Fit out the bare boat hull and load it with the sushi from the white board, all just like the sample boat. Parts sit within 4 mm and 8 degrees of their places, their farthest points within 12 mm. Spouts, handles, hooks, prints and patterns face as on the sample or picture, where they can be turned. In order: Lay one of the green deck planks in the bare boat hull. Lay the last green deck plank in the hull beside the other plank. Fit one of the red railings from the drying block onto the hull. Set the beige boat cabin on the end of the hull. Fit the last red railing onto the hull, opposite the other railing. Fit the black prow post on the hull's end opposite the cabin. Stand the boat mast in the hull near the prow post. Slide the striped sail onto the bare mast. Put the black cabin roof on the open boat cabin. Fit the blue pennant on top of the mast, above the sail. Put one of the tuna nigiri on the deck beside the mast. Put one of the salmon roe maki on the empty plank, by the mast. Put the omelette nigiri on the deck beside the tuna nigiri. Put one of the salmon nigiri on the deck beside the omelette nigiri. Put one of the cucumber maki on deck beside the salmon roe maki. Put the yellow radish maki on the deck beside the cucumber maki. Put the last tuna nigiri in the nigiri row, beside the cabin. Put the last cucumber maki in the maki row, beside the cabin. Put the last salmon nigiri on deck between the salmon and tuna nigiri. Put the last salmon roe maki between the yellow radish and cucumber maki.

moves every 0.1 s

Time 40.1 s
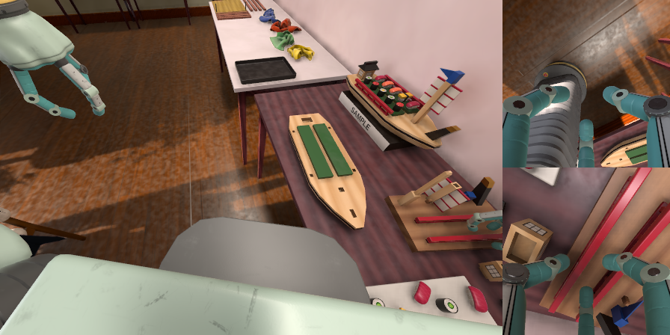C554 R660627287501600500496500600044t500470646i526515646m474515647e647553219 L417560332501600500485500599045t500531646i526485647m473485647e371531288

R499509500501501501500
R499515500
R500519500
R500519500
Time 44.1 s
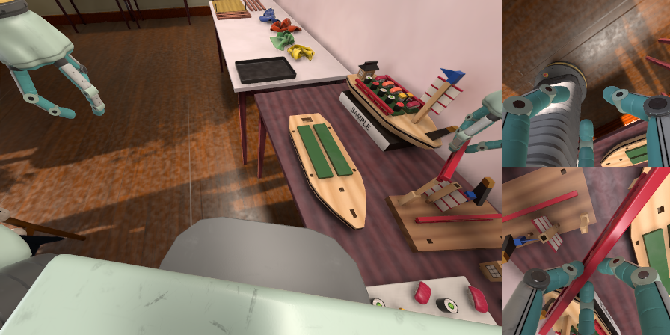C554 R627583327500600500426500567021t500488647i518513647m481511648e642544259 L417559332501600500485500599045t500531646i526485647m473485647e371531288

R452538556501468500500
R452544555501468500500
R452546554501468500500
R452545554501468500500
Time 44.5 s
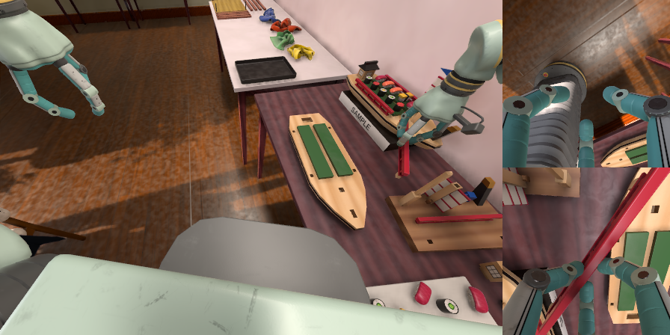C554 R611598346500600500407500537021t500488647i518512647m481511648e634549277 L416559332501600500485500599045t500531646i526485647m473485647e371531288

R452545554501468500500
R454543553501469500500
R456540549501471500500
R463536541501476500500
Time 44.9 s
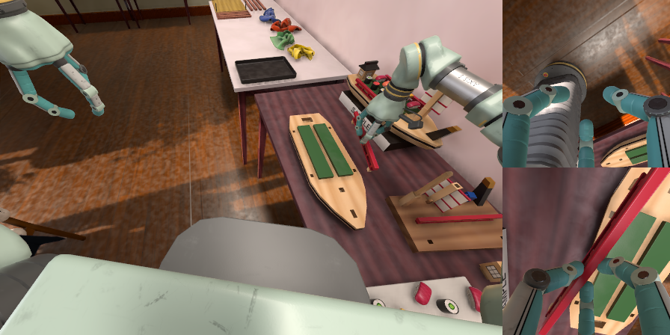C554 R596612363500600499400500503021t500488647i518512647m481511648e620556294 L417560332501600500485500599045t500531646i526485647m473485647e371531287

R471531532501481500500
R482524521501487500500
R489517513501492500500
R495510506501496500500
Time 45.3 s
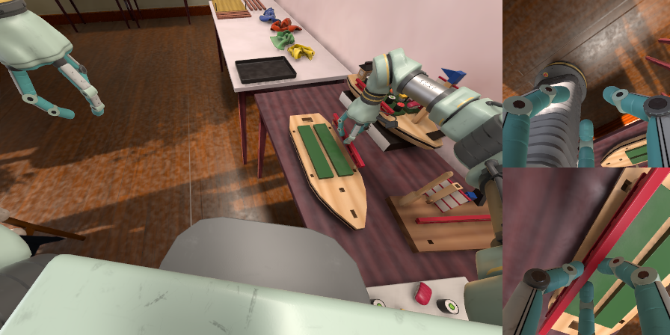C554 R590620371500600500401500487021t500488647i518512647m481511648e610560302 L417560332501600500485500599045t500531646i526485647m473485647e371531287

hold
hold
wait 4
R502498497
hold
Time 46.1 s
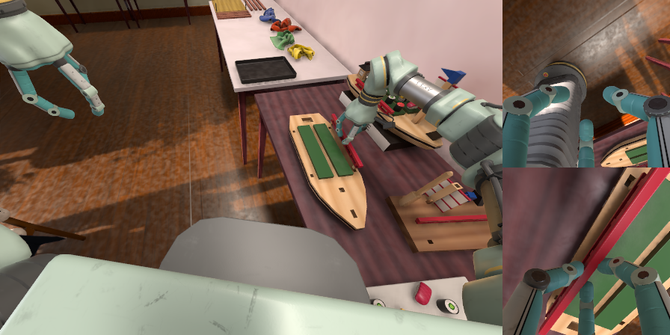C554 R589621371500600500401500487021t500488647i518512647m481511648e609561303 L417560332501600500485500599045t500531646i526485647m473485647e371531287

hold
hold
hold
R500500499500499499500
R500502498500499498500
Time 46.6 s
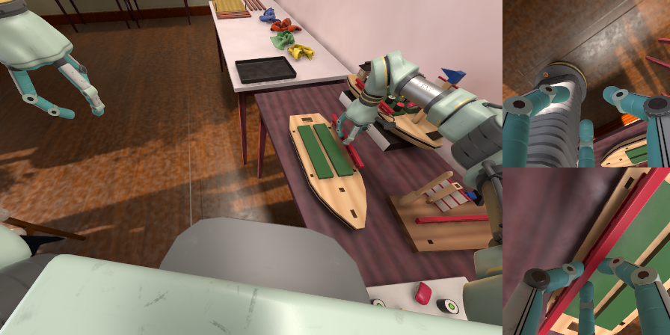C554 R590621371500600500401500487021t500488647i518512647m481511648e610561303 L417560332501600500485500599045t500531646i526485647m473485647e371531287

R500504498500498497500
R500505498500497496500
R500506498
R500506498
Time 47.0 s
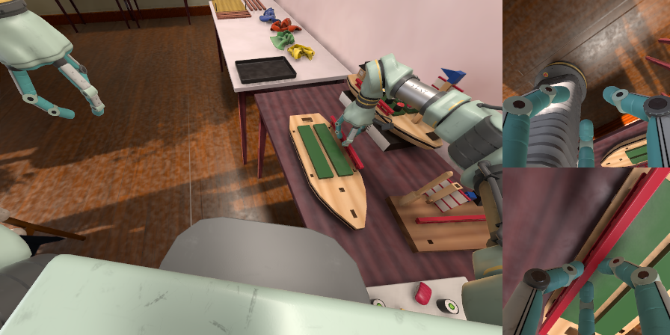C554 R590623371504600500401504483021t500488647i518512647m481511648e609561303 L417560332501600500485500599045t500531646i526485647m473485647e371531287

R501506498
R501506498
R501506498
R501508498
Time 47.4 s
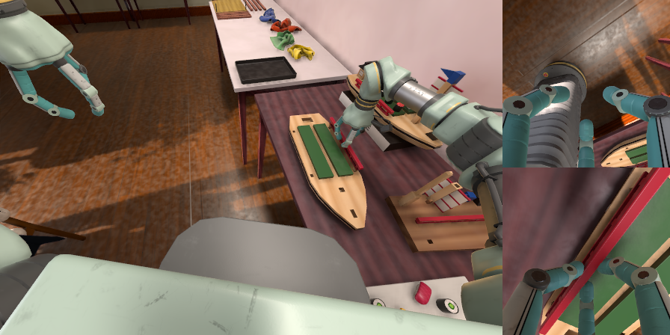C554 R590625371504600500401504483021t500489647i518512647m482511647e609562303 L417560332501600500485500599045t500531646i526485647m473485647e371531288

R501499499i501497499m500499499
Ri501496498m501498498
Ri501493498
Ri500490497m502493497
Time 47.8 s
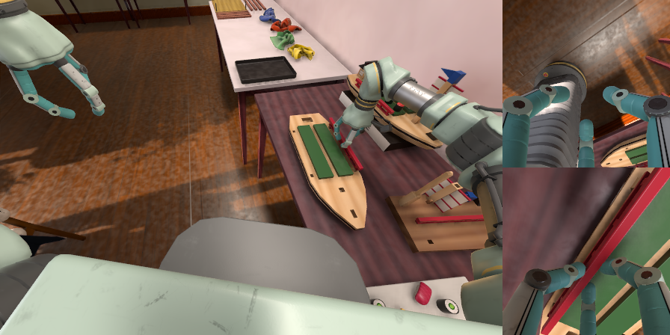C554 R589625371504600500401504483022t500490646i519515647m482514647e608562303 L417560332501600500485501599045t500531646i526485647m473485647e371531287

Ri498489497m502490497
Ri496488497m503489497
R500496498
R500495499
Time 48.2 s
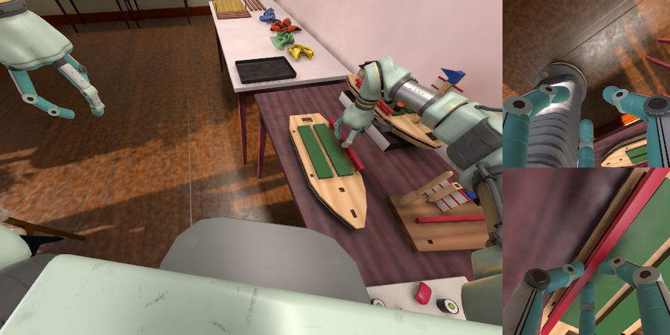C554 R590624371504600500401504483021t500489647i518513646m482512646e609562303 L417559332501600500485500599045t500531646i526485647m473485647e371531287

R501493499
R501492499
R501492499
R500494499
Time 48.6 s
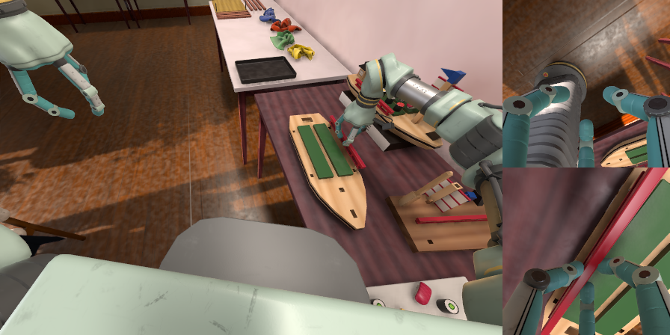C554 R590623371504600500401504483021t500488647i518512646m482512646e609561303 L417560332501600500485500599045t500531646i526485647m473485647e371531287

hold
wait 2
R500499498500500499500
R500500498500501498500
R500501498500501497500
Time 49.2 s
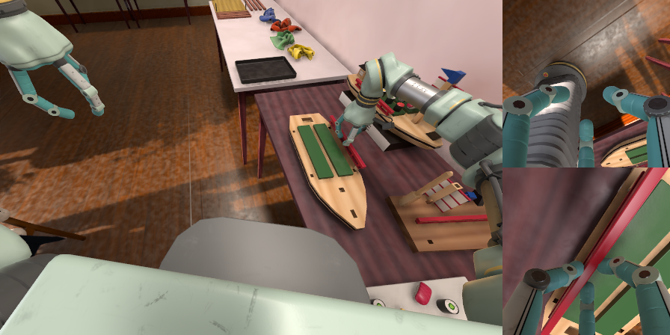C554 R590622371505600500401505484021t500488647i518512646m482512646e609561303 L417560332501600500485500599045t500531646i526485647m473485647e371531287

R500502499500502496500
R501503499499502496500
R501504499
R501505498
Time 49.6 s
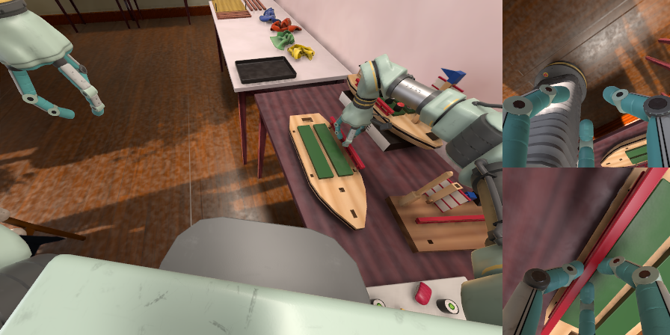C554 R590624371509600499401509486021t500488647i518512646m482512646e608561304 L417560332501600500485500599045t500531646i526485647m473485647e371531287

R500506498
R500506498
R501506498
R501506499
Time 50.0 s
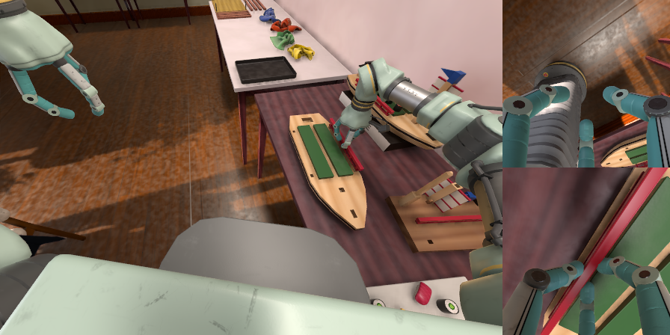C554 R590626371509600499401509486021t500488647i518512646m482512646e607562304 L417560332501600500485500599045t500531646i526485647m473485647e371531287

R501507499
R501507499
R501507498
R501505498
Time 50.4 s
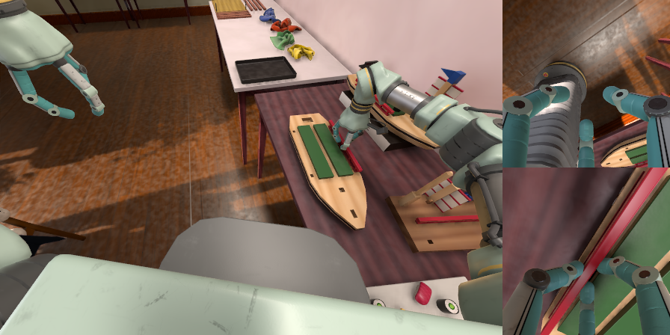C554 R590628371509600499401509486020t500488647i518512646m482512646e607564304 L417560332501600500485500599045t500531646i526485647m473485647e371531287

R501499498
hold
hold
hold
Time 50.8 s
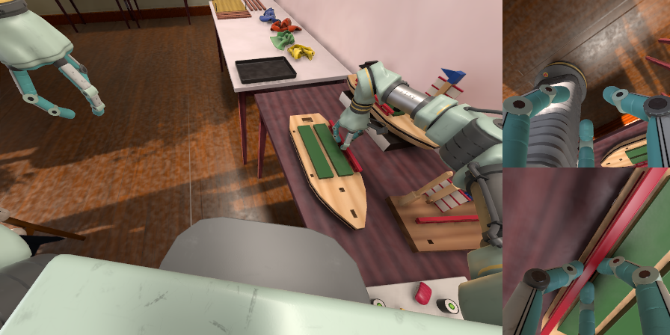C554 R590628371509600499401509486020t500488647i518512646m482512646e607563304 L417560332501600500485500599045t500531646i526485647m473485647e371531287

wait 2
R501498498t500508496i500499500m500499500
Rt500502499
R500497498t500499500i501500500m499500500
R499496498t500497500i502500500m498500500
